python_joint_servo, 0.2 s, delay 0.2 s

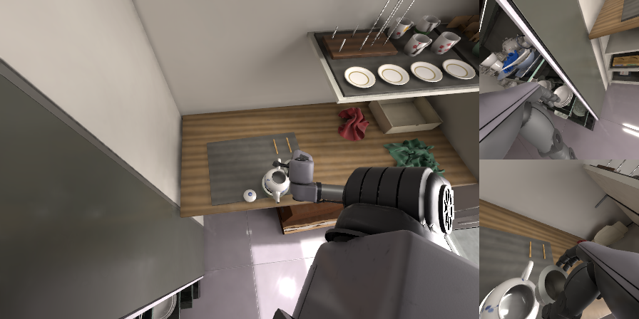R joints -48 32 128 -14 -87 110, 171 -467 238, 0 0 -100, 8 -100 0, 71, tips 15 4 124, 24 90 126, 5 90 126, -12 41 59, -27 38 55. L joints -53 2 115 0 -30 2, 130 280 111, -9 0 -100, -100 0 9, 96, tips 15 12 123, 26 -105 124, 5 -106 125, -16 -106 122, -40 -102 103. Torso joints 745. Base. Head -60 63. Camera 192 -54 988, 23 -39 -89, -86 -51 0
right.servo_j([-0.841, 0.556, 2.227, -0.252, -1.525, 1.928])
right.gripper.move(0.071)
right.move_thumb(0.015, 0.004, 0.124)
right.move_index(0.024, 0.090, 0.126)
right.move_middle(0.005, 0.090, 0.126)
right.move_ring(-0.012, 0.041, 0.059)
right.move_little(-0.027, 0.038, 0.055)
left.servo_j([-0.924, 0.040, 2.000, 0.006, -0.517, 0.033])
left.gripper.move(0.096)
left.move_thumb(0.015, 0.012, 0.123)
left.move_index(0.026, -0.105, 0.124)
left.move_middle(0.005, -0.106, 0.125)
left.move_ring(-0.016, -0.106, 0.122)
left.move_little(-0.040, -0.102, 0.103)
torso.move(0.745)
base.move(0.000, 0.000, 0.000)
head.move(-1.040, 1.103)

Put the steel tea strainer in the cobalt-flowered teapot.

right.servo_j([-0.661, 0.312, 2.165, -0.401, -1.536, 1.674])
right.gripper.move(0.056)
right.move_thumb(0.015, 0.011, 0.125)
right.move_index(0.024, 0.086, 0.126)
right.move_middle(0.005, 0.087, 0.125)
right.move_ring(-0.012, 0.042, 0.058)
right.move_little(-0.027, 0.038, 0.054)
left.servo_j([-0.924, 0.040, 2.000, 0.010, -0.518, 0.031])
head.move(-1.037, 1.103)
